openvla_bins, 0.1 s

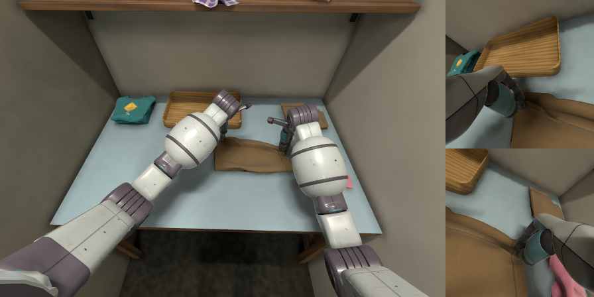R 268 -2 893, -7 77 63, 36 -57 74, 0, tips 21 55 150, 31 66 153, 6 67 153. L -12 -52 923, 10 74 66, 53 52 -67, 0, tips 23 -52 151, 30 -70 154, 6 -66 153. Base. Camera 1529, 0 -63 -78

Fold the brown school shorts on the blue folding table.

128 128 129 129 128 128 0 128 128 128 128 128 128 128 128 128 128 129 131 129 127 128 0 128 128 128 128 128 128 128 128 128 128 128 128
